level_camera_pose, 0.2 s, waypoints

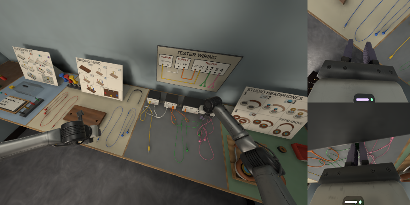R 362 683 359, 0 100 -1, 96 -1 -26, 8. L -322 556 190, -7 95 30, 97 -1 26, 30. Base. Head 0 54. Camera 735, 0 81 58, 100 0 0
R590671340500600499596499474008 L419639297493595530597499526030 B500500500 E500500

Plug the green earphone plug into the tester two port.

R590671340500600499596499474000
